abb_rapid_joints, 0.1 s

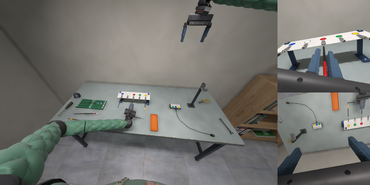R joints 124 47 -107 92 -67 97 -136, 800 -298 741, 0 0 -100, 0 100 0, 110. L joints 43 36 -91 95 -59 -67 -85, 791 105 121, 99 -9 7, -6 -92 -39, 16. Torso joints 915. Camera 149 2 881, 74 3 -67, 4 -100 0
T_ROB_R: MoveAbsJ [123.9,46.8,-106.8,92.4,-67.3,97.3,-136.2], vmax, fine, tool0;
T_ROB_R: g_MoveTo 110.0;
T_ROB_L: MoveAbsJ [43.4,36.2,-91.4,94.8,-58.5,-67.4,-85.2], vmax, fine, tool0;
T_ROB_L: g_MoveTo 16.4;
Set_torso [915.2];

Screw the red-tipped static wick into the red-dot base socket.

T_ROB_L: MoveAbsJ [39.3,35.2,-85.8,94.3,-60.5,-67.2,-58.0], vmax, fine, tool0;
